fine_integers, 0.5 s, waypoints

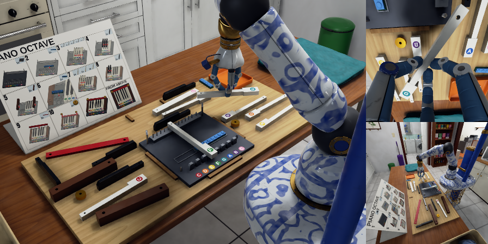R 479 -87 112, 0 2 -100, 84 -55 -1, 12, tips 0 -16 147, 10 8 145, -10 8 145. Base. Camera -248 689 765, 62 -51 -59, -64 -76 -2
47949,-8722,11189,-27453,-14841,-185,1189,0,-1619,14724,977,789,14535,-1038,797,14490,0,0,0

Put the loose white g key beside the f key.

43993,4405,11143,-30627,-3368,271,22,0,-852,14334,495,253,14244,-635,363,14236,5,-52,-2
